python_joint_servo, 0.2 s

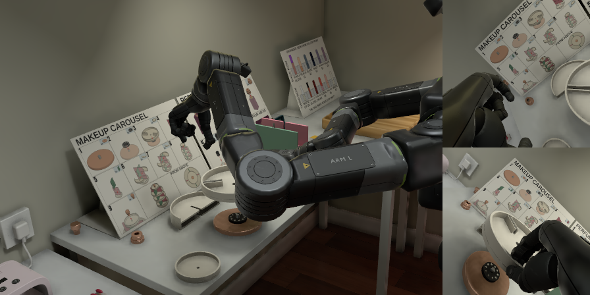R joints 76 5 -93 107 10 -96 88, 472 102 920, 44 1 -90, 89 16 43, 0, tips 15 40 124, 20 54 125, 6 52 125, -13 54 122, -28 50 109. L joints 86 49 -56 96 66 -88 33, 560 253 1080, 0 0 -100, -99 14 0, 39, tips 15 -9 115, 15 -84 117, 6 -43 74, -10 -40 66, -21 -39 60. Torso joints 272. Base. Camera -147 1146 1524, 54 -76 -37, -83 -56 -6
right.servo_j([1.334, 0.088, -1.624, 1.870, 0.171, -1.669, 1.540])
right.gripper.move(0.000)
right.move_thumb(0.015, 0.040, 0.124)
right.move_index(0.020, 0.054, 0.125)
right.move_middle(0.006, 0.052, 0.125)
right.move_ring(-0.013, 0.054, 0.122)
right.move_little(-0.028, 0.050, 0.109)
left.servo_j([1.504, 0.847, -0.984, 1.681, 1.154, -1.531, 0.570])
left.gripper.move(0.039)
left.move_thumb(0.015, -0.009, 0.115)
left.move_index(0.015, -0.084, 0.117)
left.move_middle(0.006, -0.043, 0.074)
left.move_ring(-0.010, -0.040, 0.066)
left.move_little(-0.021, -0.039, 0.060)
torso.move(0.272)
base.move(0.000, 0.000, 0.000)

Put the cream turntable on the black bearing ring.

right.servo_j([1.303, 0.081, -1.648, 1.846, 0.130, -1.665, 1.566])
right.move_thumb(0.013, 0.069, 0.109)
right.move_index(0.020, 0.032, 0.114)
right.move_middle(0.005, 0.043, 0.121)
right.move_ring(-0.012, 0.049, 0.119)
left.move_index(0.015, -0.084, 0.116)
left.move_ring(-0.010, -0.040, 0.065)
